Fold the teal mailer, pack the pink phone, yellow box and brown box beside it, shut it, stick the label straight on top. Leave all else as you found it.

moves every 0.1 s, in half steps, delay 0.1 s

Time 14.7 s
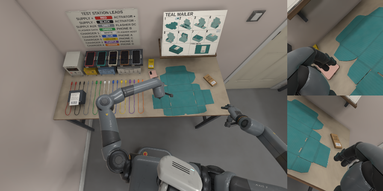C567 R633724310499600500514500599096t517487622i529606624m506607625r482607621e626624213 L531746368500600500486500401096t517513622i529394623m506393625r482393621e447671313

hold
B500500498
B500500491
B500500481
B500500471
R503500497 L504498499 B500500462
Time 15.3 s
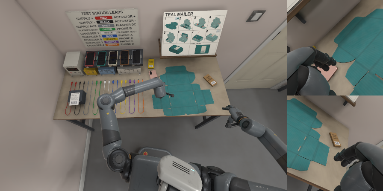C567 R635724307499600500517500599096t517487622i529606623m506607625r482607621e626624211 L534746368500600500483500401096t517513622i529394623m506393625r482393621e449671315

B500500454
B500500447
R501500499 L501500499 B500500441
B500500435
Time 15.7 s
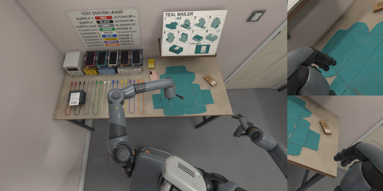C567 R646724291499600500529500596096t517487622i529606623m506607625r482607621e625624197 L554746364500600500471500404096t517513622i529394623m506393625r482393621e463671323

R500500497 B500500429
R500500497 B500500424
L501500499 B500500421
B500500420
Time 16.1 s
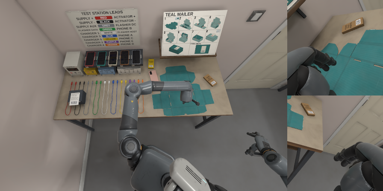C567 R660724263499600500549500587096t517487622i529606623m506607625r482607621e619624175 L585746354500600500451500413096t517513622i529394623m506393625r482393621e487671332

B500500417
B500500416
B500500417
B500500419
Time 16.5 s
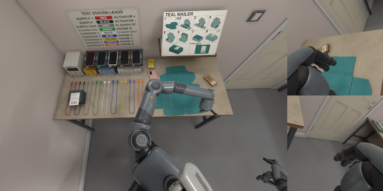C567 R667724227499600501568500573096t517487622i529606623m506607625r482607621e606624152 L617746334500600500432500427096t517513622i529394623m506393625r482393621e517671336

B500500423
B500500427
B500500430
B500500436
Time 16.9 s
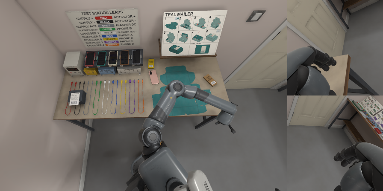C567 R666724192500600501583500555096t517487622i529606623m506607625r482607621e590624133 L643746307500600500417500445096t517513622i529394623m506393625r482393621e546671334

B500500444
L499498501 B500500450
B500500459
R500498503 L499500504 B500500466
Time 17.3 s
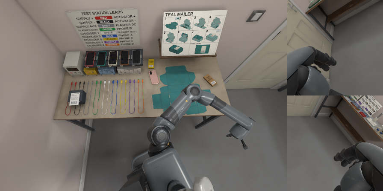C567 R660724167500600501592500540096t517487622i529606623m506607625r482607621e575624122 L657746284500600500408500460096t517513622i529394623m506393625r482393621e566671327

B500500475
R500500503 B500500484
R501500504 L499500504
B505500499
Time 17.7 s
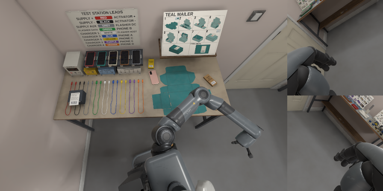C567 R656724156500600501595500532096t517487622i529606623m506607625r482607621e567624118 L662746273500600500405500468096t517513622i529394623m506393625r482393621e575671323

L499500501 B515500501
B527500501
B539500501
B548500500
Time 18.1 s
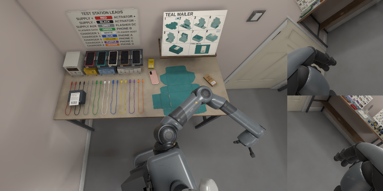C567 R661723158500600501595499532096t517487622i529606623m506607625r482607621e573624121 L667745275500600500405500468096t517513622i529394623m506393625r482393621e581671325

B555500500
B560500500
B563500500
B565500499
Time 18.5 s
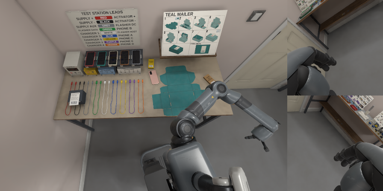C567 R684724166500600501595500532096t517487622i529606623m506607625r482607621e595624128 L690746283500600500405500468096t517513622i529394623m506393625r482393621e603671333

B564500499
B560500500
B555500500
R496498499 B545500500
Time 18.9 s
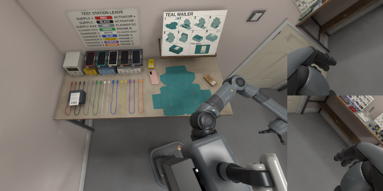C567 R710724174500600501595500532096t517487622i529606623m506607625r482607621e621624137 L716746292500600500405500468096t517513622i529394623m506393625r482393621e629671341

B536500500
B525500500
B514500500
B504500502
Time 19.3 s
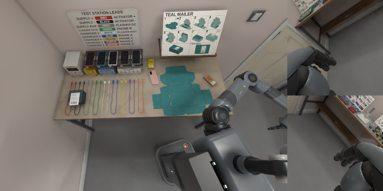C567 R726724180499600501595500532096t517487622i529606623m506607625r482607621e636624142 L731746297499600499405499468096t517513622i529394623m506393625r482393621e644671347

B499500507
B498500515
B498500525
R503500506 L501502504 B497500534
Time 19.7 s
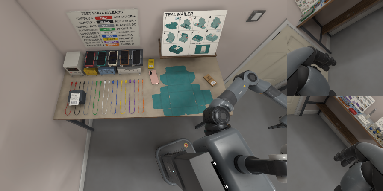C567 R726724182500600501594500534096t517487622i529606623m506607625r482607621e638624143 L730745299500600500406500466096t517513622i529394623m506393625r482393621e643671348

B496500541
L499500504 B496500547
B496500554
B495500560
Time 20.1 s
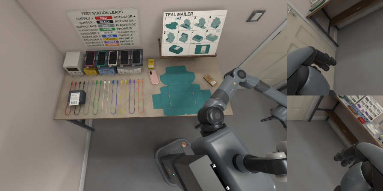C567 R731724199500600501590500544096t517487622i529606623m506607625r482607621e648624149 L721746316500600500410500456096t517513622i529394623m506393625r482393621e628671353

R501500501 L499500501 B494500565
R500500503 B494500570
R499500501 B494499575
B493499578
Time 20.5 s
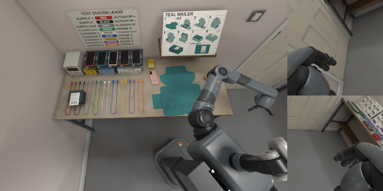C567 R734724225500600501580500561096t517487622i529606623m506607625r482607621e662624161 L701746338500600500420500439096t517513622i529394623m506393625r482393621e603671358

B493499582
B493499583
B493499585
R499500501 L499500501 B493499584
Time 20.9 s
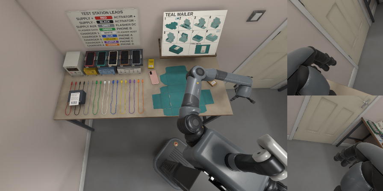C567 R730724259499600501563500578096t517487622i529606623m506607625r482607621e675624180 L671746361500600500437500422096t517513622i529394623m506393625r482393621e571671356

B493499583
B493499583
B493499581
B493499577
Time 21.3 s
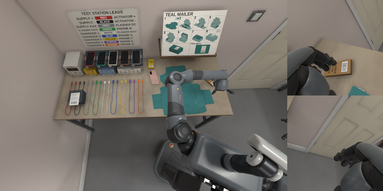C567 R717724292499600500542500591096t517487622i529606623m506607625r482607621e684624202 L635746376500600500458500409096t517513622i529394623m506393625r482393621e539671347

B494499572
B495499568
R501500499 B495499563
R501500499 L503500500 B495500557
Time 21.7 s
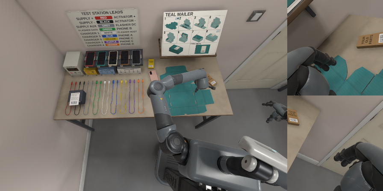C567 R699724318499600500520500598096t517487622i529606623m506607625r482607621e687624222 L601746382500600500480500402096t517513622i529394623m506393625r482393621e514671332

B496500550
B496500543
R501500499 B497500536
L501500499 B498500529
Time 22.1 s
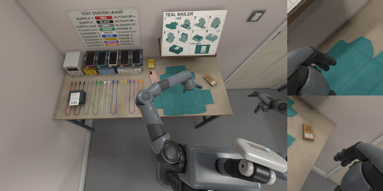C567 R684724333499600500505500600096t517487622i529606623m506607625r482607621e687624237 L577746381500600500495500400096t517513622i529394623m506393625r482393621e499671318

R503500500 L503500500 B499500521
B499500512
R501500499 L503498500
R503500497
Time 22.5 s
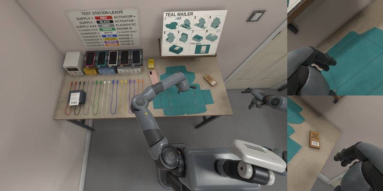C567 R677724339499600500498500600096t517487622i529606623m506607625r482607621e686624243 L566746380500600500502500400096t517513622i529394623m506393625r482393621e493671312

hold
R500500500
hold
hold
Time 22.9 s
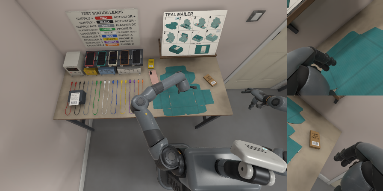C567 R677724339499600500498500600096t517487622i529606623m506607625r482607621e686624243 L567746380500600500502500400096t517513622i529394623m506393625r482393621e493671312

hold
hold
L501500499
L507502496497498494500
L517504489493494485500
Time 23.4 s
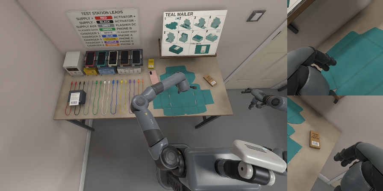C567 R677724339499600500498500600096t517487622i529606623m506607625r482607621e686624242 L567746380501600500502500400096t517513622i529394623m506393625r482393621e493671312

L528504480488490475500
L538504470484484465500e493510496
L549500464478478456500e493514496
L559492460473474448500e487516493
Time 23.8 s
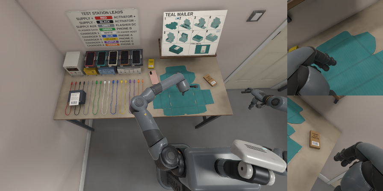C567 R677724339499600500498500600096t517487622i529606623m506607625r482607621e686624243 L575746374522597491510488401096t517513622i529394623m506393625r482393621e492673311

L566484458467468439500e486524492
L568472463461460434500e483528489
L569458467453454425500e480534486
L563440478446448421500e483534486
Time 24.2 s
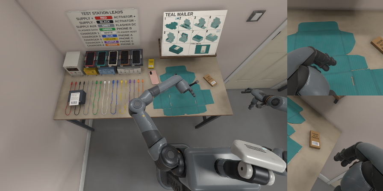C567 R677724339499600500498500600096t517487622i529606623m506607625r482607621e686624242 L591741365566572480522455413096t517513622i529394623m506393625r482393621e489678310

L554426491438442417500e479534482
L537414508433436414500e479540479
L516412527426434413500e474540475
L493414544417430410500e477540475
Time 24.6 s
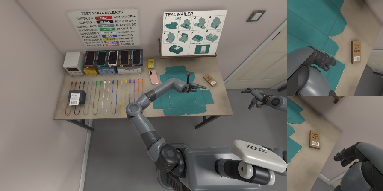C567 R677724339499600500498500600096t517487622i529606623m506607625r482607621e686624243 L602722366599513499511411455096t517513622i529394623m506393625r482393621e485685306

L471422561409428410500e476542471
L455444565403432408500e484554470
L458474557399440406500e494570469
L455492551392440399500
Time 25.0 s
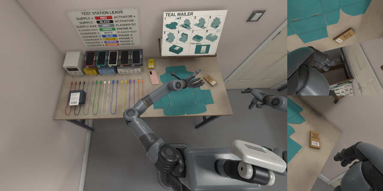C567 R677724339499600500498500600096t517487622i529606623m506607625r482607621e686624242 L595706380577469556455412514096t517513622i529394623m506393625r482393621e481694301

L437490553397434399500
L413494552403428405500
L400510539410430412500
L397534522413432417500e491548455
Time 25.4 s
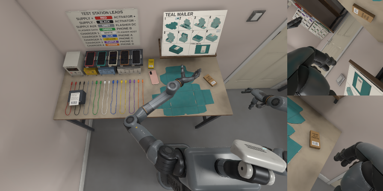C567 R677724339499600500498500600096t517487622i529606623m506607625r482607621e686624242 L578706393520495598403484519096t517513622i529394623m506393625r482393621e480707294

L405552502414438424500e493542456
L415564484417442430500e493536459
L426570470422444437500
L439570457427448446500
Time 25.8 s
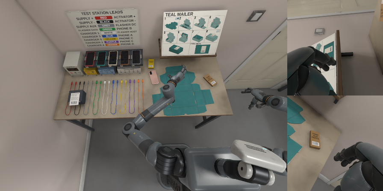C567 R677724339499600500498500600096t517487622i529606623m506607625r482607621e686624242 L557720392491554584412535468096t517513622i529394623m506393625r482393621e478715284

L451568447433454451500
L460562441439458457500
L468554441445462465500
L477544444453468474500
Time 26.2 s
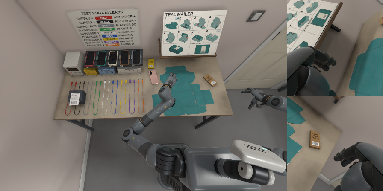C567 R677724339499600500498500600096t517487622i529606623m506607625r482607621e686624242 L547735379495589545443535425096t517513622i529394623m506393625r482393621e477721277

L483536449459474479500
L488526458467480485500
L491518466474484489500
L496512476484490493500
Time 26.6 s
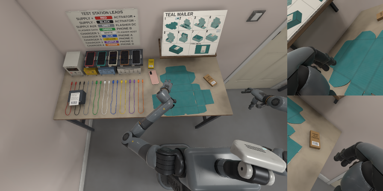C567 R677724339499600500498500600096t517487622i529606623m506607625r482607621e686624242 L544742368503598519462518409096t517513622i529394623m506393625r482393621e476723272

L497506489491494497500
L499502496
hold
hold
hold
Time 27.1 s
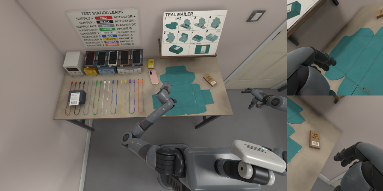C567 R677724339499600500498500600096t517487622i529606623m506607625r482607621e686624242 L544744365505599513466514407096t517513622i529394623m506393625r482393621e476724271

R496500504501498501500
R487498513506496503500
R478496523510494507500
R468496533513492510500e523522508
R459494541517490511500e527528512
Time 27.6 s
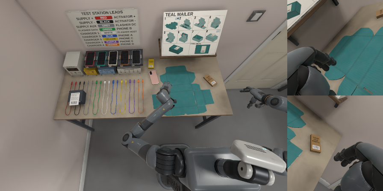C567 R674723341497600504496496600096t517487622i529606623m506607625r482607621e688627243 L544744365505599513466514407096t517513622i529394623m506393625r482393621e476724271

R454490547521490513500
R450484554526492514500
R447480560527492515500
R444478563527494515500
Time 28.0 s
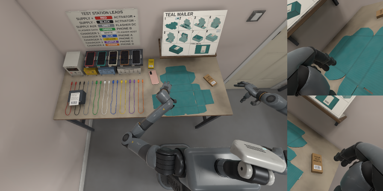C567 R664721352487597518490481598096t517487622i529606623m506607625r482607621e695635246 L544744365505599513466514407096t517513622i529394623m506393625r482393621e476724271

R444476566530498515500e540576528
R448476561527500515500e540588528
R451478558523504514500e533598535
R452482557520506514500e526600537
